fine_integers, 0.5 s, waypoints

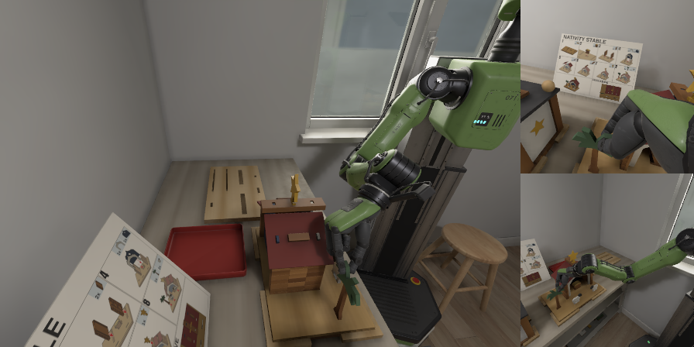R 599 -402 153, 46 10 -88, 30 -95 5, 0, tips 15 35 124, 16 54 126, 7 44 65, -10 42 58. Base. Camera 940 -508 536, -85 -19 -50, -23 97 4
59860,-40180,15316,-29840,-4819,-7469,0,1542,3524,12424,1615,5401,12621,664,4414,6514,-973,4164,5814,0,0,0

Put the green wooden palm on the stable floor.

59887,-39963,14962,-29812,-4802,-7214,0,1547,3569,12425,1617,5347,12618,662,4416,6507,-971,4168,5809,-12,-1,-1
